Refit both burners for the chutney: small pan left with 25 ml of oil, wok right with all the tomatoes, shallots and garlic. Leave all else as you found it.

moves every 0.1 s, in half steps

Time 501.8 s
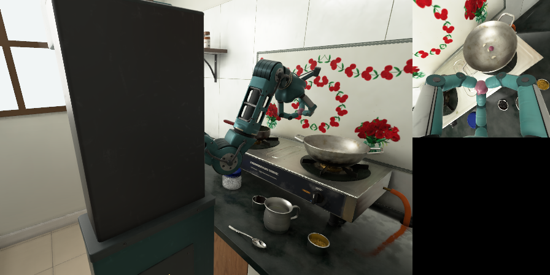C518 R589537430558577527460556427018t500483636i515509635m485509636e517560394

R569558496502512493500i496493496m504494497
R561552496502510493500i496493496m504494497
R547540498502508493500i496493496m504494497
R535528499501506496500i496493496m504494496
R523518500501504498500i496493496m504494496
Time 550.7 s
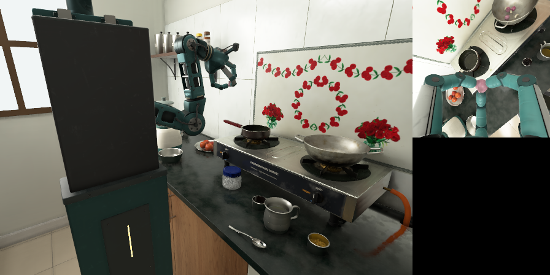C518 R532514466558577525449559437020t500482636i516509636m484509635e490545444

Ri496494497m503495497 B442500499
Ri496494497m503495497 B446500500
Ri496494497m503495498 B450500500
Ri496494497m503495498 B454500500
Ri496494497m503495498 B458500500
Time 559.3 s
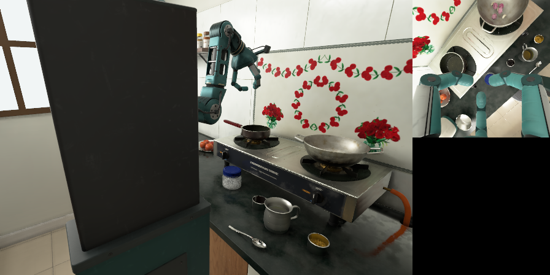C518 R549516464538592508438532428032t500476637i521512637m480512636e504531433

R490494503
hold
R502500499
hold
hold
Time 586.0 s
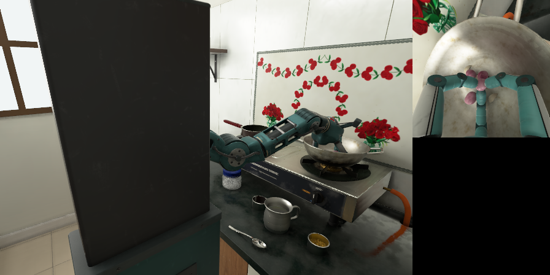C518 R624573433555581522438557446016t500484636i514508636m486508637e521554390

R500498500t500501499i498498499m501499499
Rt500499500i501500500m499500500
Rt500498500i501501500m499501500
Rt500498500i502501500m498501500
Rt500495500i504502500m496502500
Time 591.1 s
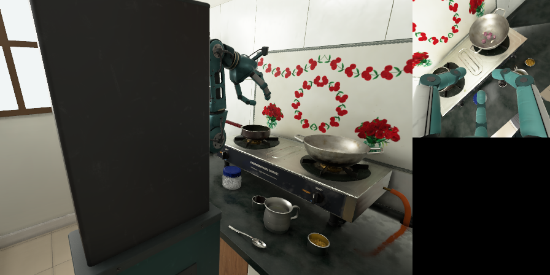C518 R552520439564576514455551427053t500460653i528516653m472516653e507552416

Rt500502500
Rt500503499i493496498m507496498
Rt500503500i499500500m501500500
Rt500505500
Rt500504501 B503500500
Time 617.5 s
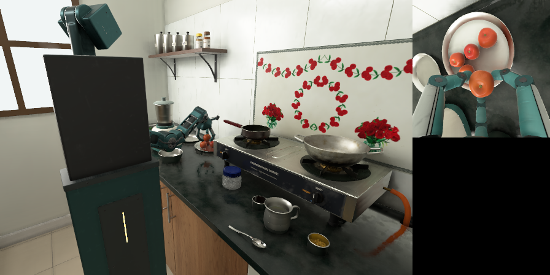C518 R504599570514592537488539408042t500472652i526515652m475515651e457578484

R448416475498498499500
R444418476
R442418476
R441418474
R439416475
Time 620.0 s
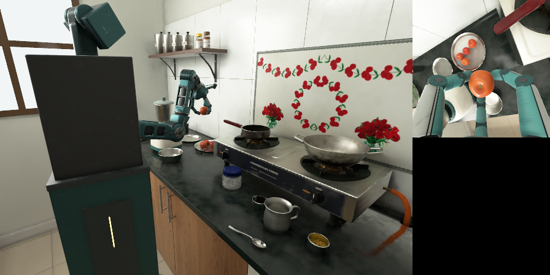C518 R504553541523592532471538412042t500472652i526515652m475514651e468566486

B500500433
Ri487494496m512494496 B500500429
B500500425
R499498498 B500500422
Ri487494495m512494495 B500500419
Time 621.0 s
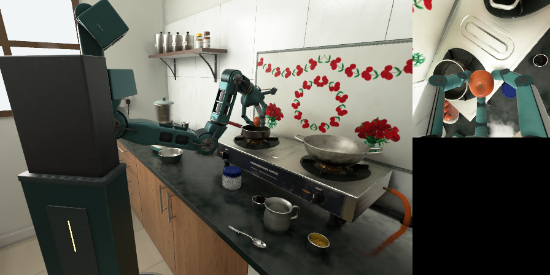C518 R564552472537592514427538443042t500472652i526515652m475514651e504566447

Ri487494495m512494495 B500500417
Ri487494496m512494496 B500500418
Ri487494496m512494496 B500500420
Ri487494495m512494495 B500500424
Ri487494495m512494495 B500500427
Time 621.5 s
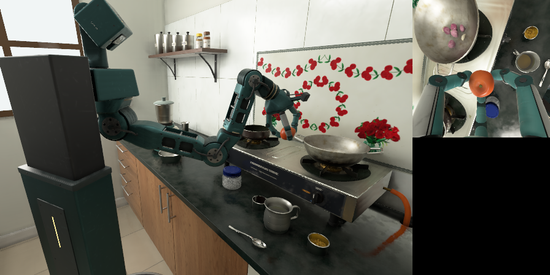C518 R577552427539592502413538467042t500472652i526515652m475514651e512566421

Ri487494495m512494495 B500500431
Ri487494495m512495495 B500500437
Ri487494495m512495495 B500500442
Ri487494495m512495495 B500500447
R501500502i487494495m512495496 B500500452
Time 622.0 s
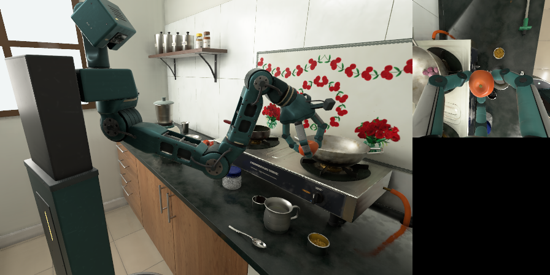C518 R577552390539592493408538488041t500472652i526515652m475514651e513566399

Ri487494495m512495496 B500500459
Ri487494495m512495496 B500500466
Ri487494495m512495495 B500500474
R499498502i487494495m512495495 B500500480
Ri487494495m512495495 B500500487
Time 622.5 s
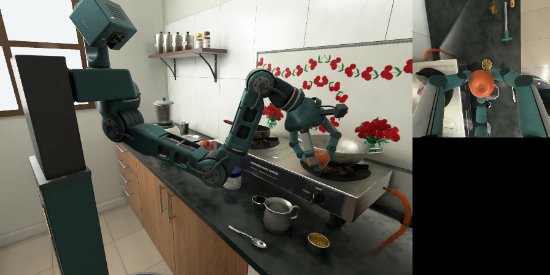C518 R574553372538592488407538499041t500472652i526515652m475514651e511566389

R501498504i487494495m512495496
Ri487494495m512495496
R501500502i487494495m512495496
Ri487494495m512495495
Ri487494495m513495495
Ri487494495m513495495
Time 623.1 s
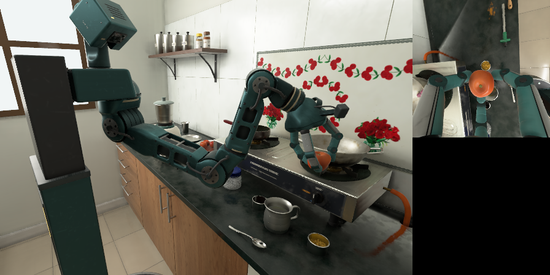C518 R574552371537592488407538500041t500472652i526515652m475514651e511566388

Ri487494495m512495496
Ri487494495m512495496
Ri487494495m512495495
Ri487494495m513495495
R501500502i487494495m513495495
R510498522499494496500i487494495m512495496
R521496546496488493500i487494495m512495496
R534494572493482489500i487494495m512495496
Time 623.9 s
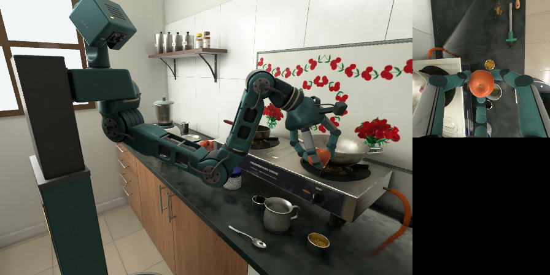C518 R577552377541590488409541494041t500472652i526515652m475514651e512567391

R541494590492476488500i487494495m513495495
R546494600494474485500i487494495m513495495
R548492599493472483500i487494495m513495495
R547492597491472484500i487494495m513495495
R545494598492474486500i487494495m512495495
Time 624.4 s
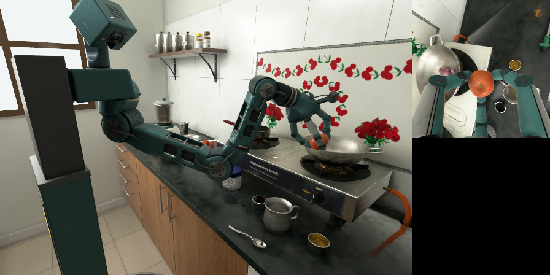C518 R590550403555583494420551469041t500472652i526515652m475514651e515570405

R546494600494474485500i487494495m512495495
R547494597494474485500i487494495m512495496
R543492590494474485500i487494495m512495496
R539492583494476485500i487494495m512495496
R530494566495482489500i487494495m512495496
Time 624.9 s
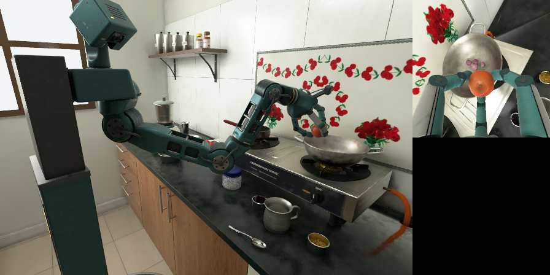C518 R602548428566575503436558449041t500472652i526515652m475514651e517570417

R521496548496488493500i487494495m512495495
R514498529498492494500i487494495m513495495
R509498516499494496500i487494495m513495495
R504500507i487494495m512495496
Ri487494495m512495496
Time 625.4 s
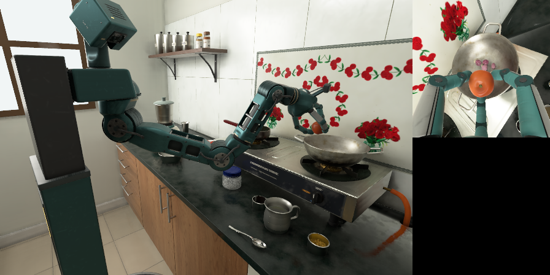C518 R605548434568573505441559445041t500472652i526515652m475514651e517569421

Ri487494495m512495496
Ri487494495m513495495
Ri487494495m513495495
Ri487494495m513495495
R507500504501500502500i487494495m512495496
R525504516500500508500i487494495m512495496
R543508528500500515500i487494495m512495496
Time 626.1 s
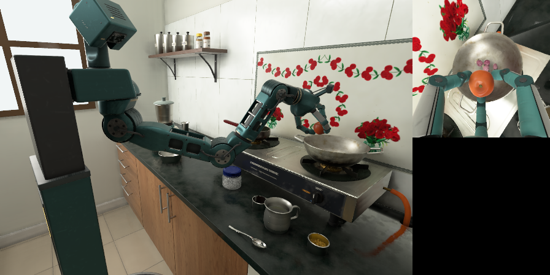C518 R609549436565576505438556445041t500472652i526515652m475514651e518567422

R555512535499500519500i487494495m513495495
R560516538497500519500i487494495m513495495
R552522531498500517500i487494495m513495495
R542532526499500513500i487494495m512495496
R538538519498500509500i487494495m512495496
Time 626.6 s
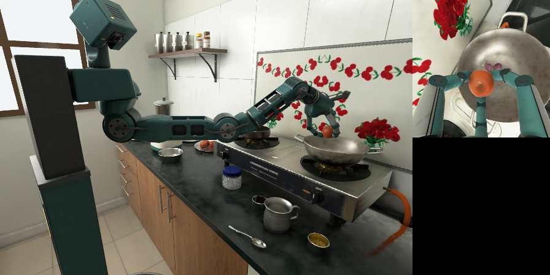C518 R622556444551586504430545444041t500472652i526515652m475514651e521546427

R531544514500500506500i487494495m512495496
R521552509i487494495m513495495
R515552502i487494495m513495495
R513544501i487494495m512495495
R508528500i487494495m512495496
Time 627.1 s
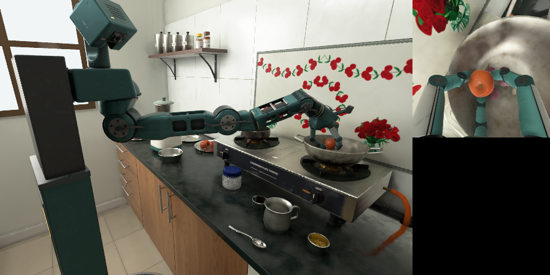C518 R627568445549587504429543444041t500472652i526515652m475514651e521540428

R504516501i487494495m512496496
R502508499i486494495m512496496
Ri487494495m512496495
R500500500i487494495m513496495
Ri487494495m513496496
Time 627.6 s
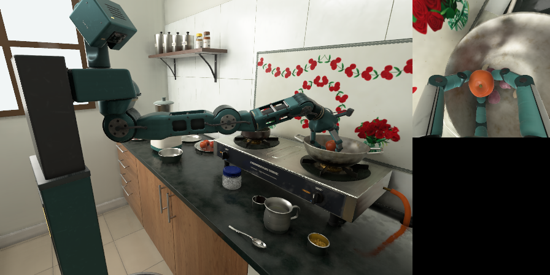C518 R628570445550587504429543444041t500472652i526515652m475514651e521539428

Rt500508497i487494495m512496496
Rt500504499i494497498m506498498
R500498500t500499500i500500501m500500499
R500496500i501500500m499500500
R498494501t500499500i501501500m499501500
R494480500t500498500i501501499m498501500
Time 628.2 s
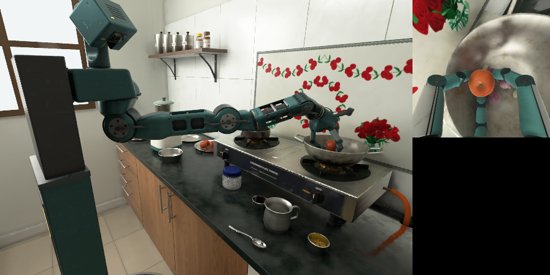C518 R627569445550587504429543444045t500470652i528516653m474515651e521539428

R488458501t500497500i502501500m497502500
R474434511498498501500t500492500i506503500m494504501
R458420528498494501500m493504501
R446426546499490502500i503502500m496503501
R436446563499486504500
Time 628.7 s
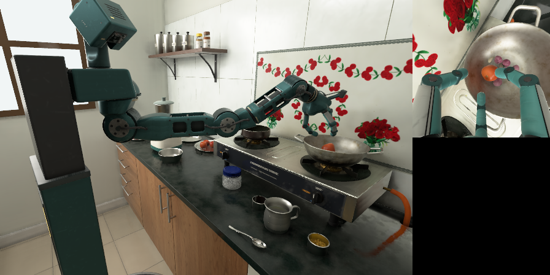C518 R619553451550587505431543441060t500462652i534519652m467519652e521542430

R430466577497482505500
R429482581497482505500
R427490582497482505500
R425496583497482505500
R426500584497482505500
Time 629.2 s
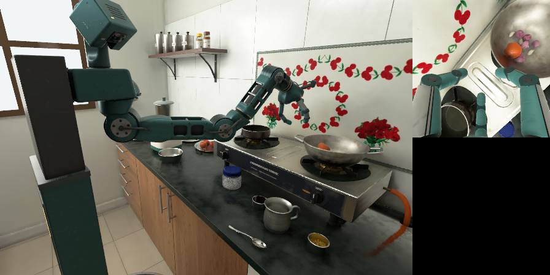C518 R600547472546588511441540430061t500462652i534519652m467519652e519551442

R426500586497482505500
R426500584497484505500
R425500583497484505500
R425502583497484505500
R427500582499482504500
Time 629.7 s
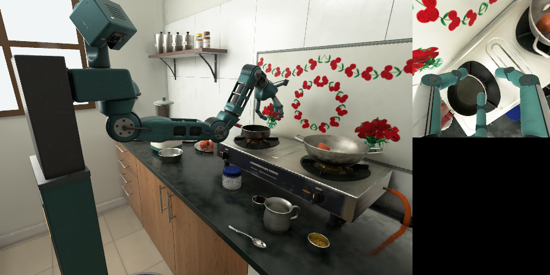C518 R580547494541590515451536421061t500462652i534519652m467519652e513556456

R427500582499482504500
R427500582497484503500
R425500583497484503500
R427500582499484504500
R427500582499482504500
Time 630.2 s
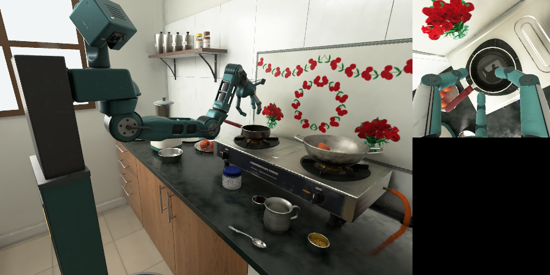C518 R560547517536591520463533413061t500462652i534519652m467519652e505557470

R427500582497482503500
R427500582497484503500
R425500583499484504500
R426502580499482504500
R426506580499482502500
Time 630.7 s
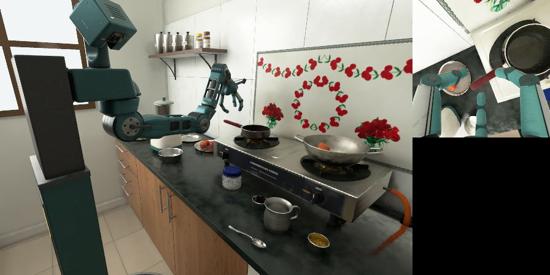C518 R540548539529593523476530408061t500462652i534519652m467519652e494554483

R428516580499482502500
R430528579497482503500
R435544574497482503500
R440556568499482504500
R444570563499482504500
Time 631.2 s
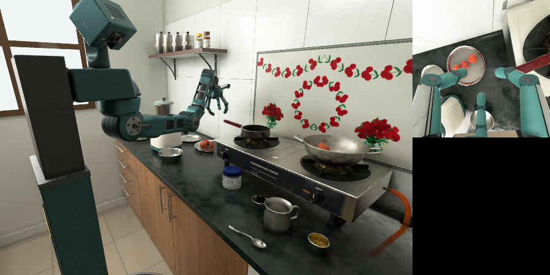C518 R521557559523594524491527404061t500462652i534519652m467519652e482556491

R451578557499482502500
R454586552499482502500
R457590547499482504500
R459590546499484504500
R461590546499484502500
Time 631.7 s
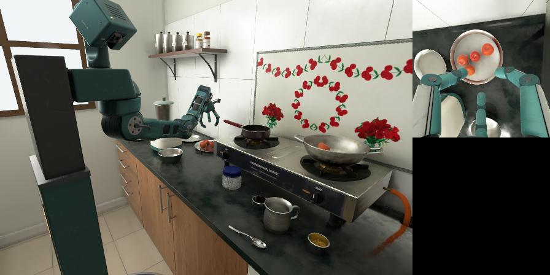C518 R509580573516595525506525403061t500462652i534519652m467519652e475566493

R460586544499484502500
R463580539499486502500
R470564533501488502500
R478548525501490502500
R488530516
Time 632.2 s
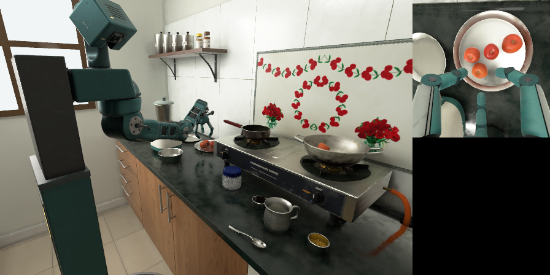C518 R500599583511596525517523404061t500462652i534519652m467519652e470568494

R492518508500496500500
R495510505
hold
hold
hold
R500502500
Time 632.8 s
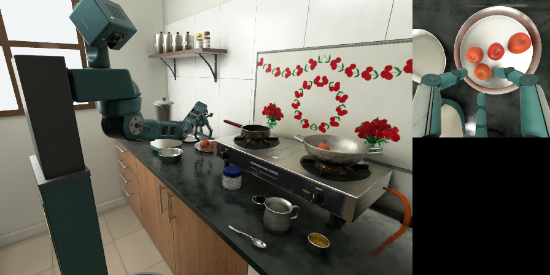C518 R498602584510596525519523405061t500462652i534519652m467519652e470568495

R499518502
R500538506
R500550508
R500550508
R502544506
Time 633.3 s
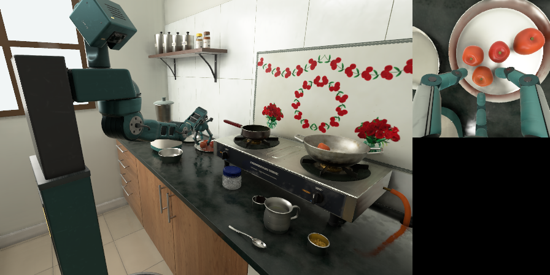C518 R498612586510596525519523405061t500462652i534519652m467519652e469568495

R501534504
R501520504
R501512502
hold
hold
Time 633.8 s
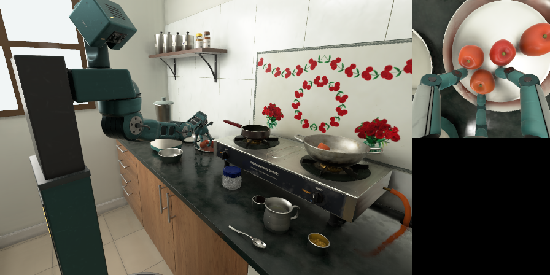C518 R498617587510596525519523405060t500462652i534519652m467519652e469568495

hold
Rt500502500i498499500m502499500
Rt500504500i496498500m504498500
R501504502t500504500
R501504502t500504500i496498500m504498500
Rt500504500i496498500m504498500
Rt500504500i496498500m504498500
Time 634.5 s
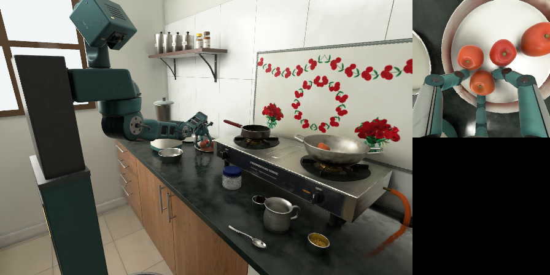C518 R498617587510596525519523405049t500467652i529517652m472516652e469568495

Rt500504500i496498500m504498500
Rt500504500i496498500m504498500
Rt500504500i501500500m499500500
Rt500501500
Rt500503499i494496498m506496498
Rt500506498i488493496m512493496
Rt500510496i484491494m516491494
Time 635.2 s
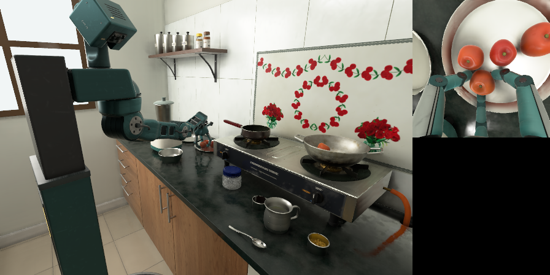C518 R498617587510596525519523405042t500472652i526515652m475515652e469568495

Rt500510496m514492494
hold
Ri487492495
hold
hold
R499472496
